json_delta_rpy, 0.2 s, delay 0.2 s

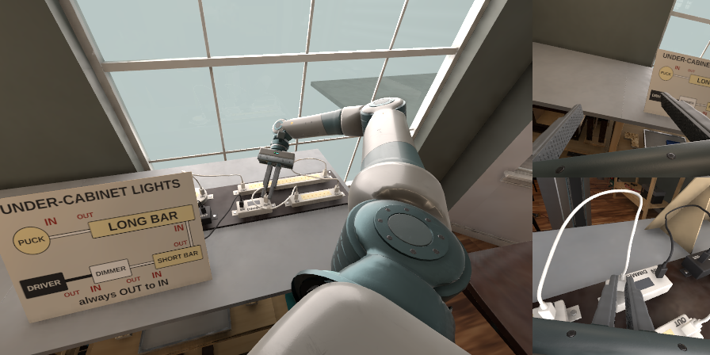R 417 -443 65, -32 78 -54, 92 39 0, 13. L 460 471 274, 76 -55 -35, -45 -83 32, 128. Base. Head -50 41. Camera 105 -64 569, 48 -58 -65, -77 -64 0

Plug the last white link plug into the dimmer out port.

{"right": {"position": {"x": -0.4, "y": 0.0, "z": 0.1}, "grip": 0.00}, "left": {"position": {"x": 0.0, "y": 0.4, "z": -0.2}}}
